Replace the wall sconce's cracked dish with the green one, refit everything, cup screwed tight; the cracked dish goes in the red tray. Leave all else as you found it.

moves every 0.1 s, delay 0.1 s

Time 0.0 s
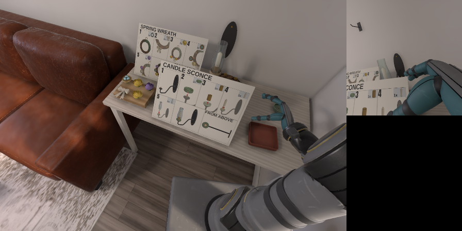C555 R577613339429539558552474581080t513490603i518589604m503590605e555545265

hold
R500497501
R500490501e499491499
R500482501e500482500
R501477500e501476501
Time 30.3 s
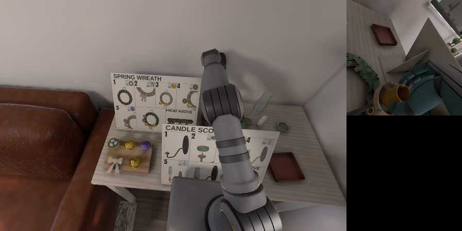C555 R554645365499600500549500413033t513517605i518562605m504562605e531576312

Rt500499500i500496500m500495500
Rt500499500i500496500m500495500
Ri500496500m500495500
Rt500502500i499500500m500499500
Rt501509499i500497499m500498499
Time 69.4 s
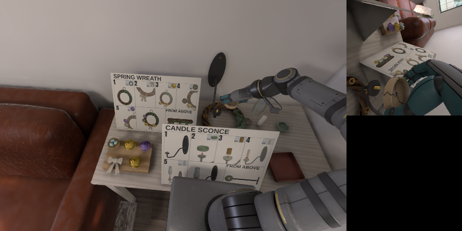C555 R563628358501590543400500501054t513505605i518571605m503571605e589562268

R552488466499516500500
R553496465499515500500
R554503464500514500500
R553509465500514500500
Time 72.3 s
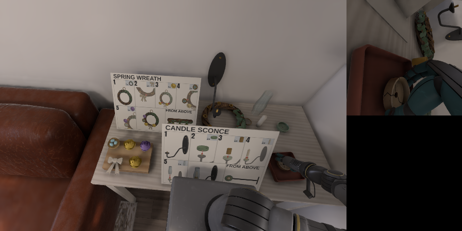C555 R630687314531591528433501574054t512505605i518571606m503572606e603591235

Rt500499500i500501500m500501500
Rt500498500i500502500m500502500
Rt500498500i500502500m500503500
Rt500494500i500507500m500507500
Rt500496500m500507500
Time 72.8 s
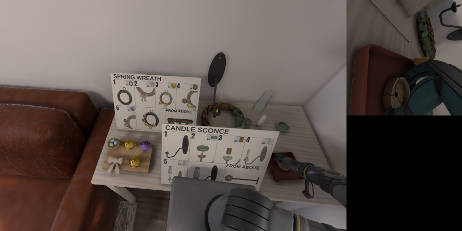C555 R629688314531591528432501574059t512502605i518574606m503574606e604592235

hold
Rt501500500
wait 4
R500500501
hold
hold
R500488501t500496500i500504500m501503500
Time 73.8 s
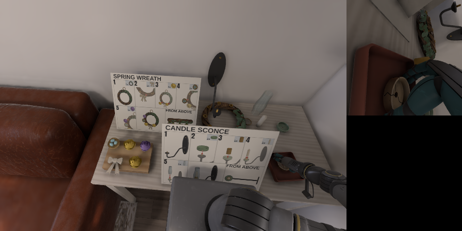C555 R629688314531591528432501574069t513498605i518580606m503581606e604592235

R500475502
R502469510501500500500
R505472520
R510480535501501499500
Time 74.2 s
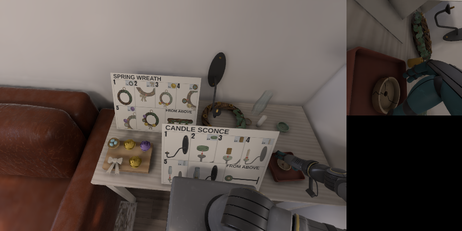C555 R630681315531591528433501574076t513494605i518584606m504583606e602587235

R513486546501501499500
R515491554501501499500
R516495556501501499500
R516498556501502499500
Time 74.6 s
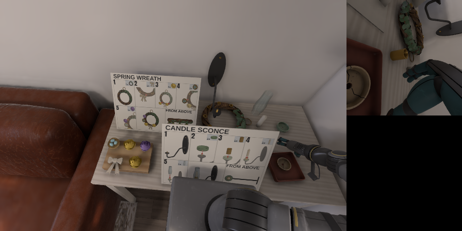C555 R634675330532590529433500574077t513494605i518584606m504584606e605586246

R517502556502502499500
R517505554
R517508550501501498500
R514511539501501498500
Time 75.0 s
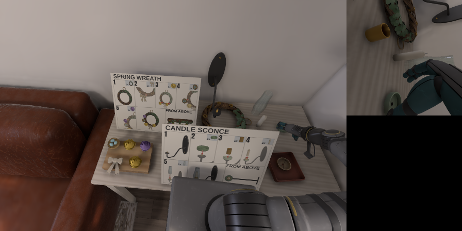C555 R640676351533590530434499575077t513494605i518584606m504584606e608593262

R510511527
R506509513501501499500
hold
hold
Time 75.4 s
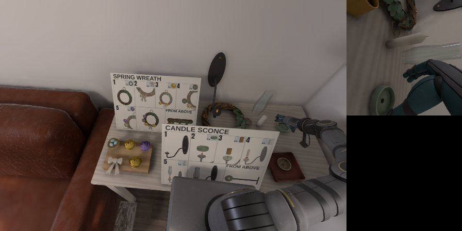C555 R644679362534589530435500576077t513494605i518584606m504584606e607601273

hold
R503506502500501499500
R506513505
R508520507
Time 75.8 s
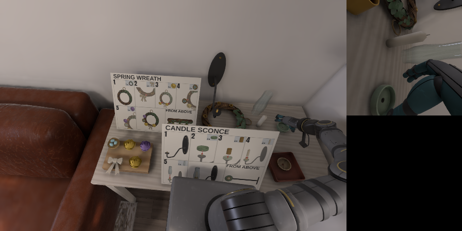C555 R645680362535589530435500576077t513494605i518584606m504584606e607601273

R508520508
R507518507
R506514505
R503508503
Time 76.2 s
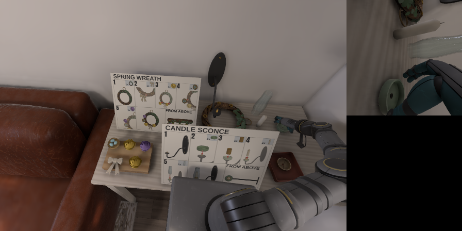C555 R648687365536589530436500577077t513494605i518584606m504584606e606609278

hold
hold
R500500500t500502500i500498500m500498500
Rt500504500i500496500m500496500
Ri500496500
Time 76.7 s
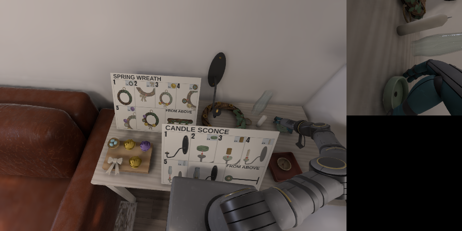C555 R649689366536588530436500577076t513495605i518583606m504583606e606612280

Rt500503500i500496500m500496500
Rt500503500i500496500m500496500
Rt500503500i500496500m500496500
Rt500503500i500496500m500495500
Rt500503500i500497500m500495500
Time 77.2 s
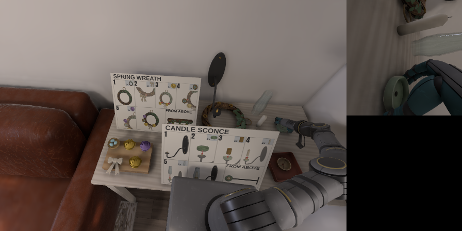C555 R649689365536588530436500577062t513501605i518576606m504576606e606612280

Rt500503500i500496500m500495500
Rt500503500m500495500
Ri500496500m500495500
Rt500501500i500500499m500500499
Rt500505500i500498500m500499499
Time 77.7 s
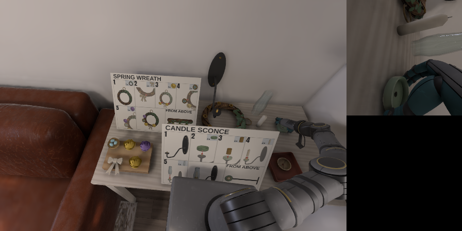C555 R649689365536588530436500577056t513503605i518572606m504571606e606612280

Rt500510500i500496500m500498499
Rt500511500i500494500m500497500
Rt500511500i500493500m500495500
hold
Ri500493500
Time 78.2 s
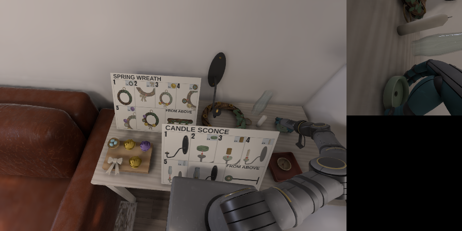C555 R649689365536588530436500577054t513505605i518571605m504571605e606612280

Rm500495499
hold
R499497500
R499483500500498500500
R497467500500495500500
R492451500500491500500
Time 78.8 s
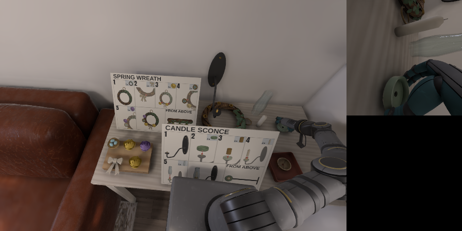C555 R649684366535588531434500575054t513504605i518571605m504570605e606608279

R485444499500487500500
R476442499499485500500
R468445499499485501500
R460450500499485501500
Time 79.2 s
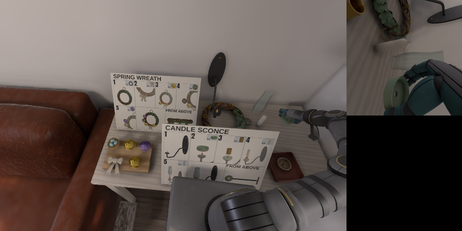C555 R642666365531588535424501565054t513504605i518571605m504570605e606598276

R454455500500485501500
R449460500500485501500
R446464500499486501500
R443469500499486501500
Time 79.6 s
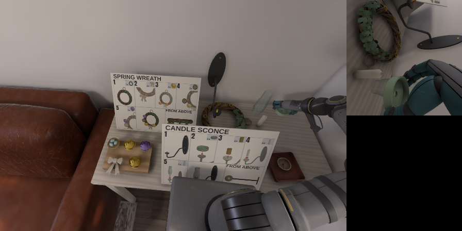C555 R625650365523589540413500550054t513504605i518571605m504570605e603584271

R441473500499486500500
R439477500500486501500
R438480500500485501500
R437484500499485501500
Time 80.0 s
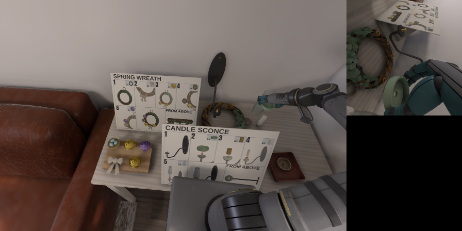C555 R603640365516589543406501534054t513504605i518571605m504570605e598574269

R437488500499485500500
R436492500499485500500
R436496500500484501500
R437501500500482501500
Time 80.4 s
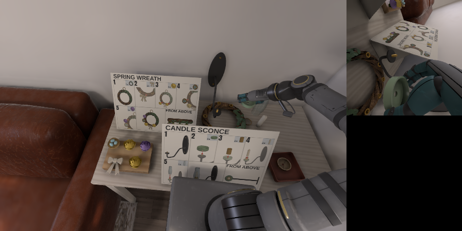C555 R580636365508589544401501515054t513504605i518571605m504570605e594568270

R439507500499481501500
R448514500499480500500
R459520500499480500500
R475522500500484500500
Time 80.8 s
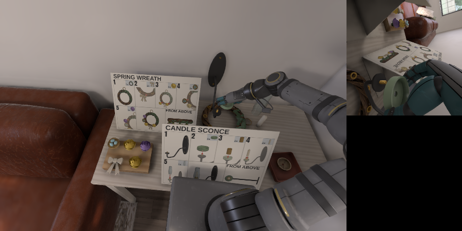C555 R558640365497590544400501491054t513504605i518571605m504570605e592568276

R487519500500488500500
R496512500
hold
R500501500500499500500
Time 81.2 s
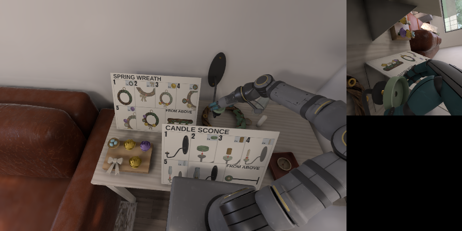C555 R553646365491590543403501477054t513504605i518571605m504570605e593573282

hold
hold
hold
R501501500500501501500
R501504500501501501500
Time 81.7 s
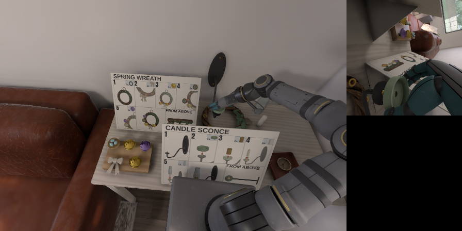C555 R553646365490590543403501477054t513504605i518571605m504570605e594574282

R501505500
R500505500
R500504500
R500504500
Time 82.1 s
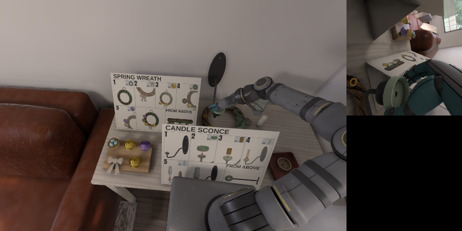C555 R553648365490589544403500477054t513504605i518571605m504570605e594575282

R500503500
R500503500
R500504500
R500506500
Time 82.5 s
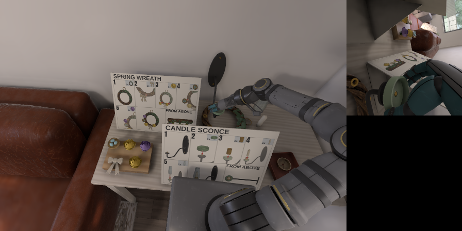C555 R553649365490589544403500477054t513504605i518571605m504570605e595575282

R500506500
R500506500
R501505500
R501504500
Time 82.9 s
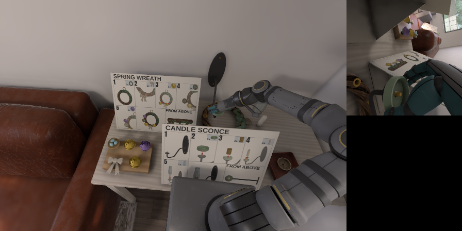C555 R553652365490589544403500477054t513504605i518571605m504570605e595576283

R500503501
hold
R500500500
Rt501511500i499493500m500496500
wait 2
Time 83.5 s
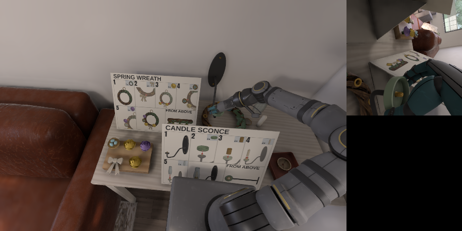C555 R553652365490589544403500477054t513504605i517571606m504571605e595577283

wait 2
Rt501510500i500495500
R500500501t501504500i500498500m500498500
Rt500499500i500501500m500501500
Rt500499500i500501500
Rt500498500i500502500m500502500
Rt500498500i500502500m500503500
Rt500496500i500505500m500505500
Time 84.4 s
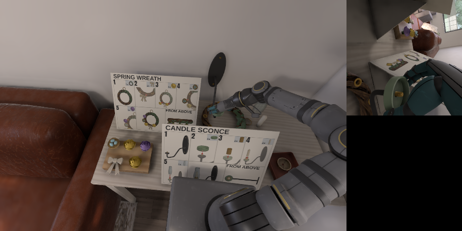C555 R553652365490589544403500477058t513502605i517573606m503572605e595577283

Rt500495500i500507500m500508500
Rt500498500
hold
hold
